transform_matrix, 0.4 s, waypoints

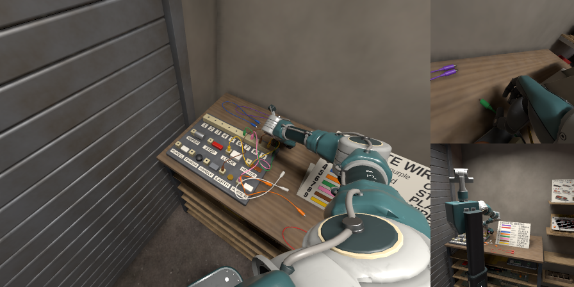R 494 -570 882, 25 -9 -96, -39 -92 -1, 14, tips 18 27 106, 17 67 108, 7 43 74, -10 40 66, -21 39 60. Base. Head -25 52. Camera 121 -38 1592, 56 -26 -79, -42 -91 0
matrix: 0.888 -0.386 0.251 0.494 -0.374 -0.923 -0.094 -0.570 0.268 -0.010 -0.963 0.882; gripper: 0.014; thumb: 0.018 0.027 0.106; index: 0.017 0.067 0.108; middle: 0.007 0.043 0.074; ring: -0.010 0.040 0.066; little: -0.021 0.039 0.060
base: 0.000 0.000 0.000
head: -0.437 0.906

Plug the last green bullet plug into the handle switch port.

matrix: 0.878 -0.393 0.272 0.500 -0.379 -0.920 -0.105 -0.570 0.291 -0.010 -0.957 0.878; thumb: 0.018 0.026 0.106; index: 0.017 0.068 0.108; ring: -0.010 0.040 0.065
base: 0.000 0.000 -0.001
head: -0.436 0.906
